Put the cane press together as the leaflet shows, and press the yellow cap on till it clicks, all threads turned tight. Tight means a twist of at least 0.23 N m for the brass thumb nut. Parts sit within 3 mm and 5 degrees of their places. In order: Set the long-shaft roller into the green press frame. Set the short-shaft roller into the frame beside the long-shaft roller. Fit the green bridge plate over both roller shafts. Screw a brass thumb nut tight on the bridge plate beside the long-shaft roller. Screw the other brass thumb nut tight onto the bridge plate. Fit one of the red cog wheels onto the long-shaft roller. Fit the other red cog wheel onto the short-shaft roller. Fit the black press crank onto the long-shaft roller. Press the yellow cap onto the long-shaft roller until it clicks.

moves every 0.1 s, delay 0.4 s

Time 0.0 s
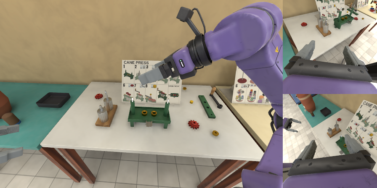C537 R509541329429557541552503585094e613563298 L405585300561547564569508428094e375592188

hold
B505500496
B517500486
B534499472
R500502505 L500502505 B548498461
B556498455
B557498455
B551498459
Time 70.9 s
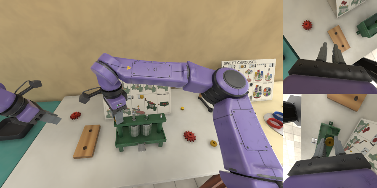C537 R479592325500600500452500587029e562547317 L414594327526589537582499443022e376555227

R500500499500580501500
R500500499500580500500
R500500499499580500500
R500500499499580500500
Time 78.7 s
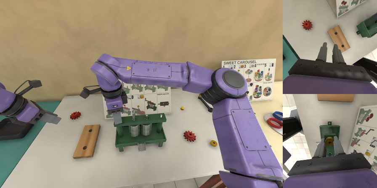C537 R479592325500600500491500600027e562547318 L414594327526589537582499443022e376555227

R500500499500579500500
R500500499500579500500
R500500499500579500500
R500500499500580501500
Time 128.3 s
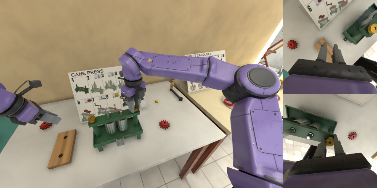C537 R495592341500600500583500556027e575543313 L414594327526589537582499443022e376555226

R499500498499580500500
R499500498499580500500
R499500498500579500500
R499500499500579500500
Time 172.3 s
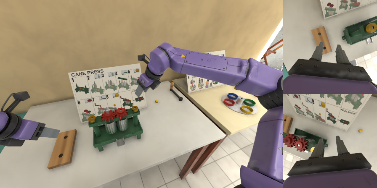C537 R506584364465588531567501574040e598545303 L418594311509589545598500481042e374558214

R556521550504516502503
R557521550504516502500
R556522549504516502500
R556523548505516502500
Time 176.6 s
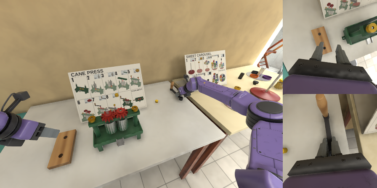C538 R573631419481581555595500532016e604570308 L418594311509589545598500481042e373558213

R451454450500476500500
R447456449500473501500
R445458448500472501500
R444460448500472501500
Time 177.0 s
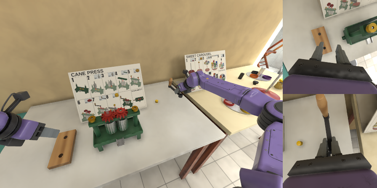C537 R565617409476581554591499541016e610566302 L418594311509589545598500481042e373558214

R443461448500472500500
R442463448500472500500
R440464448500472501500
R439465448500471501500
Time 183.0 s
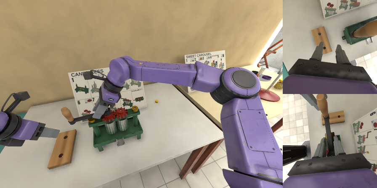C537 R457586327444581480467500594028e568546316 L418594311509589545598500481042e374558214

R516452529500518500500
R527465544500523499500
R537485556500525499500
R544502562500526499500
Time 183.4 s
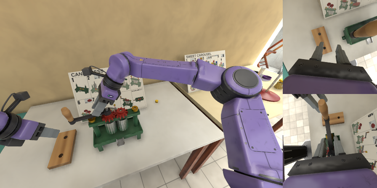C537 R457581328444581481468500595028e568545316 L418594311509589545598500481042e374558214

R547514564500527499503
R549520562500527499500
R550524560500527499500e528506494
R551526558500527499500
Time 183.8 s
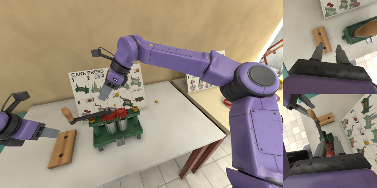C537 R466571343442581496494501600028e574541312 L418594311509589545598500481042e374558214

R552527557500527498504
R554527556500527498500
R555528556500527498500
R556529554500527499500
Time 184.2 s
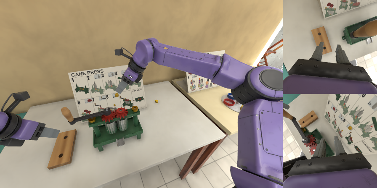C537 R481577361443581512521501598031e583543311 L418594311509589545598500481042e374558214

R556530553500527499504
R556531551500527499500
R556533550500526498503
R556535548500526498500
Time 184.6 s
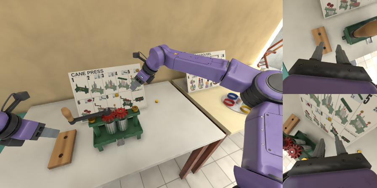C537 R497586378450582526547501588035e589546310 L418594311509589545598500481042e374558214

R555540545499526499500
R552546541499527499500
R544550533499525499500
R532549523500522499500
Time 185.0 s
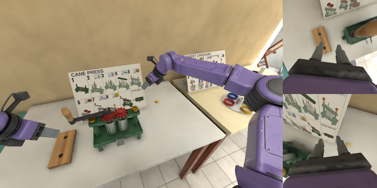C537 R512594391458583537567501574042e592549309 L418594311509589545598500481042e373558214

R519543514500516499503
R509535507
R504527503500505500500
R501520501
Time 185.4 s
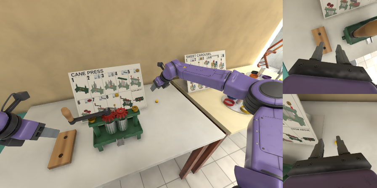C537 R528609404471584546586501552042e593554311 L418594311509589545598500481042e373558214

R500514500
R500509499
hold
hold
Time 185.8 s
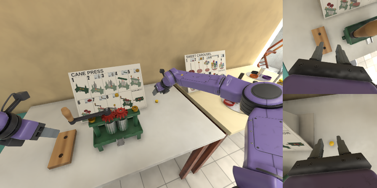C537 R530619406476584549590501544045e593556313 L418594311509589545598500481042e374558214

hold
hold
R500508500500501499495
R500517500501501499491
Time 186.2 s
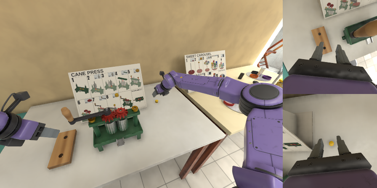C537 R530621405476584549590501544045e593557313 L418594311509589545598500481042e374558214

R500528499
R500534499
R501531499
R501524500
R500514500
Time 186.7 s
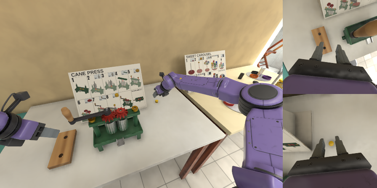C537 R530624406477584549590500543036e592557313 L418594311509589545598500481042e374558214

R500507500
hold
R500501500500500500464
R500500500
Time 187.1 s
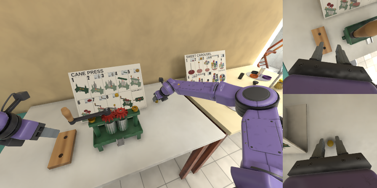C537 R531633405477584550590500543036e592561315 L418594311509589545598500481042e374558214

hold
hold
hold
hold
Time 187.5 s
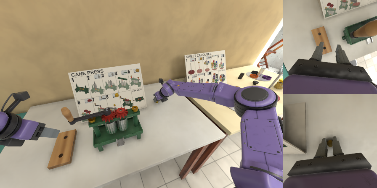C537 R531634405477584550590500543021e592561315 L418594311509589545598500481042e374558214

R500492500
R500483499
R497470494500498500500
R494461486500495500500
R486455474500493500500
R478454462500490500500
R470456453500489500500e510477483
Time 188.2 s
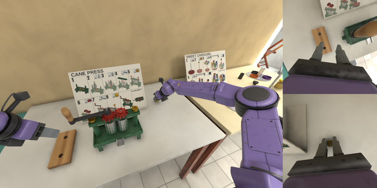C537 R530630405477584550590500543021e592560314 L418594311509589545598500481042e374558214

R464458449500488499500
R461460448499488499500
R458462448499488500500
R457463448499488500500
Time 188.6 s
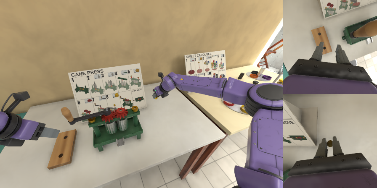C537 R525617396472583548586499551021e596554310 L418594311509589545598500481042e373558214

R456464448499488500500
R455464448499488500500
R454464449500488500500
R453464450500489500500
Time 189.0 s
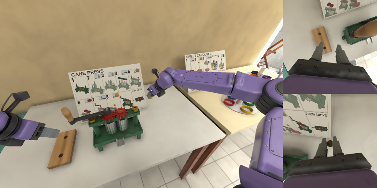C537 R513605381467583544579499561021e597547306 L418594311509589545598500481042e374558214

R453464451500488500500
R452464451500488500500
R452464451500488500500
R452465452500488500500
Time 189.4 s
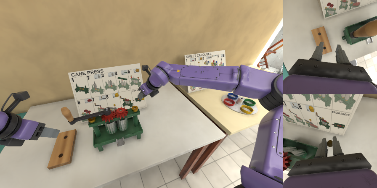C537 R500594366462584540572499570021e594542304 L418594311509589545598500481042e374558214

R451465452499489500500
R451466453
R452468454500495500500
R457474459500497501500
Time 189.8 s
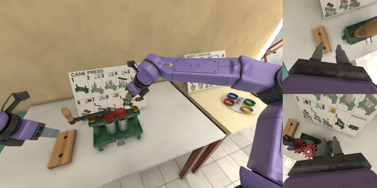C537 R485583352458584536563498578021e587535303 L418594311509589545598500481042e374558214

R464484466
R476497478
R487508488
R495513496
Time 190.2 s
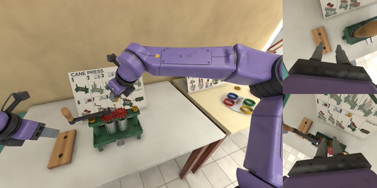C537 R471574338456584532557499582021e577529301 L418594311509589545598500481042e374558214

R499513499500500500500
R500510500
R500507500
hold
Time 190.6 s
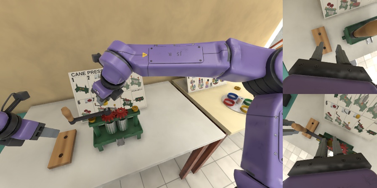C537 R465574333455584532557499582021e572528301 L418594311509589545598500481042e374558214

hold
R501501500
hold
hold
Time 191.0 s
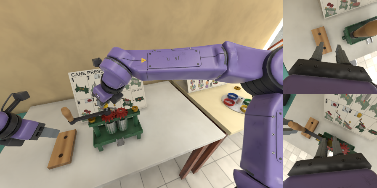C537 R465576332455584532557499582021e572528302 L418594311509589545598500481042e374558214

R501500500
R503501499
R503503499
R503505499
R502507499
R501507500
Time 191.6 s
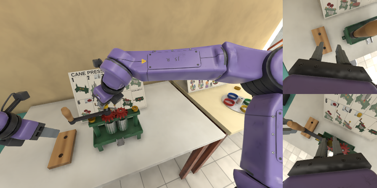C537 R465577332455584532557499582021e573528302 L418594311509589545598500481042e374558214

R500508500
R500508500e500500500
R500508500
R500508500
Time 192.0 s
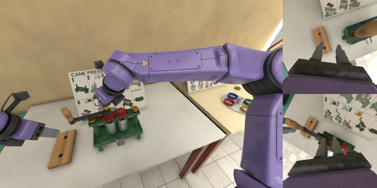C537 R466578332455584532557499582021e573528302 L418594311509589545598500481042e374558214

R500508500499500500500
R500511500
R500511500
hold
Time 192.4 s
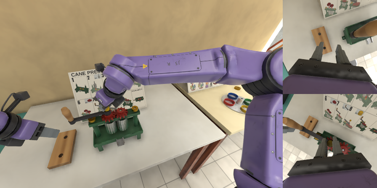C537 R466580332455583532557499582021e573529302 L418594311509589545598500481042e373558214

hold
hold
hold
R501506501499500499500
